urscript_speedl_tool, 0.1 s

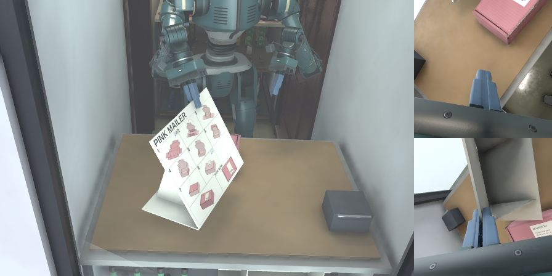R -7 625 1072, 33 81 -48, -77 52 36, 3. L 275 721 1353, -26 82 -51, -36 41 84, 0. Base. Camera 1769, 2 57 82, 100 -4 0

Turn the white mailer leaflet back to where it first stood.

speedl(in_tool([-0.075, -0.056, 0.016, -0.15, 0.36, 0.50]), a=5) # right
rq_move(254) # right
speedl(in_tool([0.000, 0.000, 0.000, 0.00, 0.00, 0.00]), a=5) # left
rq_move(255) # left
set_base([0.000, 0.000, 0.00])
